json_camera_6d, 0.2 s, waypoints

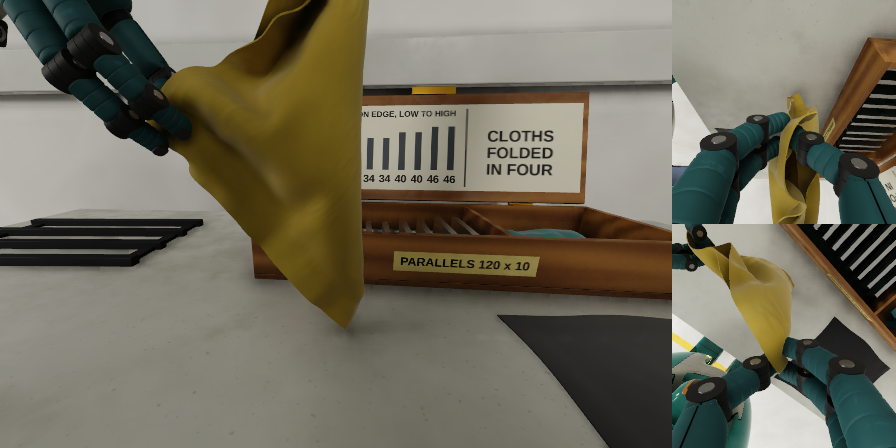R 30 -193 152, 1 96 28, 77 -19 61, 0, tips 0 -9 146, 12 1 147, -12 1 147. L -124 -72 200, 51 84 21, 8 -29 95, 0, tips 0 9 147, 12 -3 148, -12 -5 148. Base. Head 5 16. Camera 176, 0 -96 -28
{"right": {"position": [0.030, -0.193, 0.152], "rotation": [-0.638, -0.212, 0.740, 0.770, -0.186, 0.611], "gripper": 0.000, "thumb": [0.000, -0.009, 0.146], "index": [0.012, 0.001, 0.147], "middle": [-0.012, 0.001, 0.147]}, "left": {"position": [-0.124, -0.072, 0.200], "rotation": [-0.857, 0.468, 0.215, 0.084, -0.286, 0.954], "gripper": 0.000, "thumb": [0.000, 0.009, 0.147], "index": [0.012, -0.003, 0.148], "middle": [-0.012, -0.005, 0.148]}, "base": [0.000, 0.000, 0.000], "head": [0.086, 0.279]}

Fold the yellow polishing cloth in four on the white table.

{"right": {"position": [0.037, -0.189, 0.153], "rotation": [-0.734, -0.183, 0.654, 0.679, -0.209, 0.703], "gripper": 0.001, "thumb": [0.000, 0.001, 0.141], "index": [0.012, -0.007, 0.143], "middle": [-0.012, -0.007, 0.143]}, "left": {"position": [-0.131, -0.086, 0.195], "rotation": [-0.895, 0.400, 0.198, 0.085, -0.284, 0.955], "gripper": 0.000, "thumb": [0.000, -0.004, 0.141], "index": [0.012, 0.006, 0.143], "middle": [-0.012, 0.006, 0.144]}, "base": [0.000, 0.000, 0.000], "head": [0.086, 0.279]}
